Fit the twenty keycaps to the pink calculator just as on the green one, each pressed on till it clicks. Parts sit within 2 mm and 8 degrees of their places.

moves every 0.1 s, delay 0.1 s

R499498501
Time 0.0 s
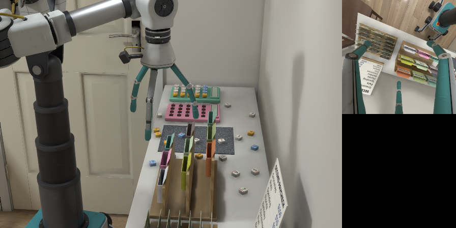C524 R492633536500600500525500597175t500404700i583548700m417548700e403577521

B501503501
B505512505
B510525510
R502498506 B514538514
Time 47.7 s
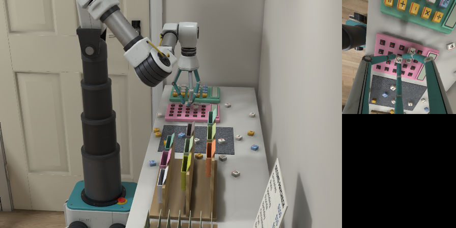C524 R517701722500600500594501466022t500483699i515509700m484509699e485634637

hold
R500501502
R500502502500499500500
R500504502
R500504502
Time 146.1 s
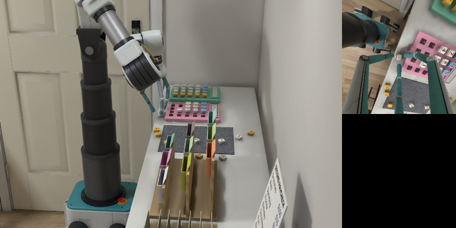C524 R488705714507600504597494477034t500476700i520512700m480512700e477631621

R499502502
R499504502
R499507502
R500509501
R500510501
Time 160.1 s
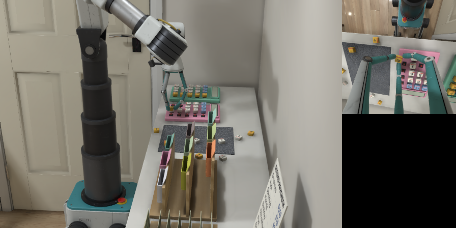C524 R500698705495599488543513589022t500483700i516509700m485508700e499610626

R500509509
R499507504500497500500
R499505502
hold
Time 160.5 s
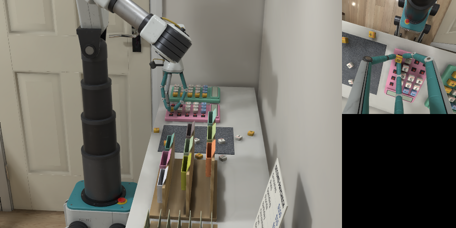C524 R500700708494599486533515593022t500483700i516509700m485508700e500611628

hold
hold
hold
R500501500
R500502499
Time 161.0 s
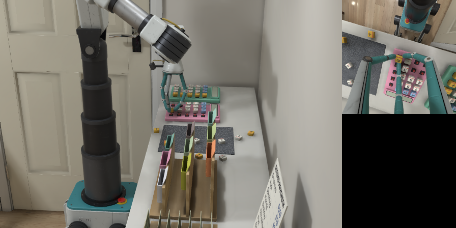C524 R500701708495599486533515593022t500483700i516509700m485508700e500611629

R500504499
R499504500
R499505501
R499505501
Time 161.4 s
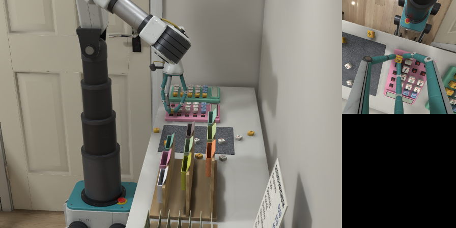C524 R500703708495599486533515593022t500483700i516509700m485508700e500612629

R500504501
R500504501
hold
R499502501
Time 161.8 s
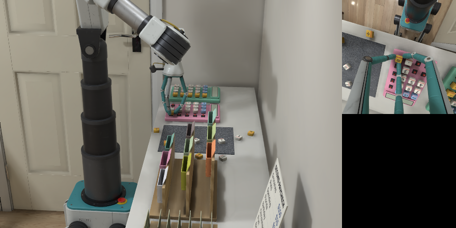C524 R500704708494599486533515593022t500483700i516509700m486508700e499613629

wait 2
Rt500502499i498499499m502500499
Rt500500501i500500501m500501500
Rt500499500i501501500m499501500
Rt500498500i502501500m498501500
Rt500497499m498501500
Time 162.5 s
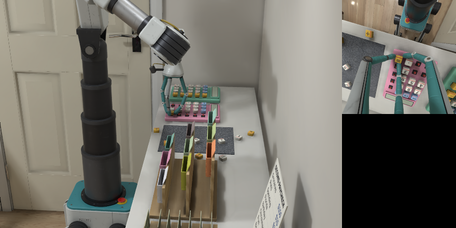C524 R500705708495599486533515593024t500482700i517510700m485509700e499613629

Rt500497500i503501500m498501500
Rt500498500i500501500m498501500
Ri499500500
R499497501
R499493501
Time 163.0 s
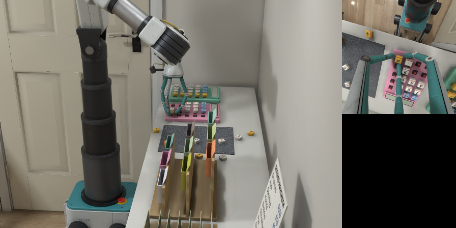C524 R500705708495599486533515593029t500479700i519511700m482510700e499613629

R500489500501500500500
R501486499502500499500t500501500
R503487495505500498500
R505491489509500496500m501500500
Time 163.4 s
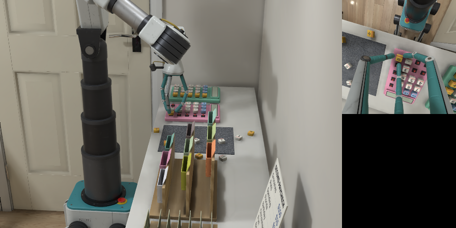C524 R500702708495599488533513593029t500479700i518511700m482510700e499612628

R507496487511500496500
R506500488510500496500
R504506492e487496478
R502512497e492501489
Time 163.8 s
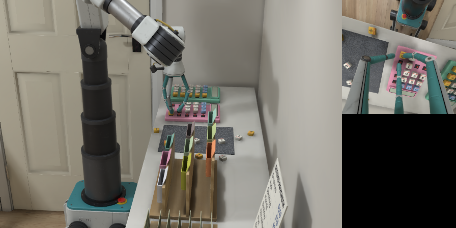C524 R503701704499600498534502594028t500480700i518511700m483510700e495610618

R500517500501500499500e495504496
R500520500
R500521498
Ri501504504
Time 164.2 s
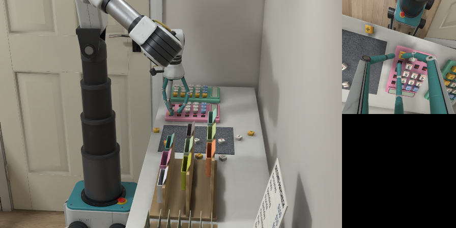C524 R503703705500600502533498594026t500480700i517507695m483510700e493610616

R501518495i502506507
hold
Ri504508510
Ri505510511
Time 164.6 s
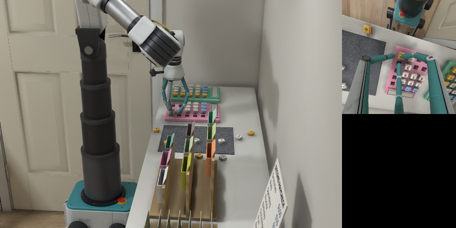C524 R503703706500600503533498594024t500480700i515506693m483510700e493610616

R502516494i506511512
R502511494t500497500i510514512m497502500
R502503494i511515511
R504494490497502499500
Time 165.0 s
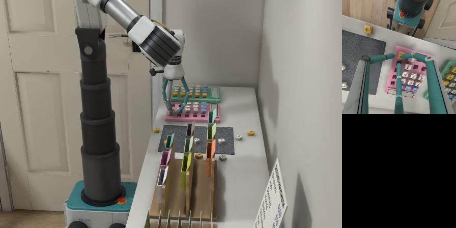C524 R503703705500600503533498594027t500478700i515507697m481511700e493610615

R505484484497505498500i511514508
R509478473496509497500i509512505
R514476459495514495500i505507501
R518477444495519494500i497494496
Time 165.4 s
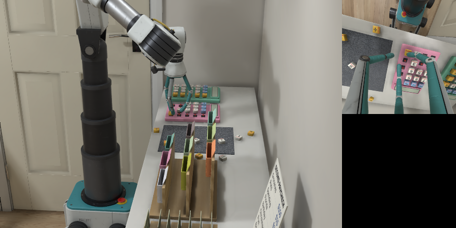C524 R506697697501600499540500591041t500477700i526522705m480512700e491606610

R522482433495522494500i494491495e469474454
R523487428496523493500i495492496e463474453
R524491426496524493500i498497498e461475456
R525496425496524492500e459477460
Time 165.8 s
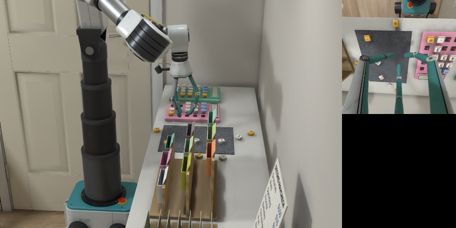C524 R512693678507600494559501581034t500477700i521512700m480512700e483600599

R525500424496525492500
R525506425497524491500
R525510426497524491500
R523513431497522491500
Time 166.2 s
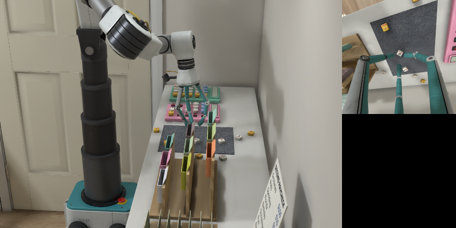C524 R521693654513598488578497563034t500477700i520512700m480512700e471594588

R520515439498520492500
R515517452498515494500
R510518467499510496500
R506516482499506497500
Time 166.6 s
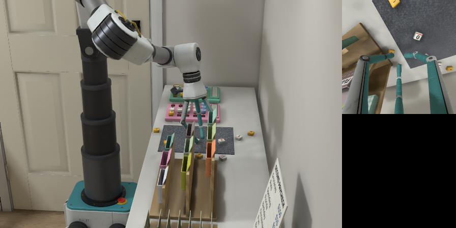C524 R527698635517597483589492546034t500477700i520512700m480512700e461592583

R503511492
R500507498
hold
hold
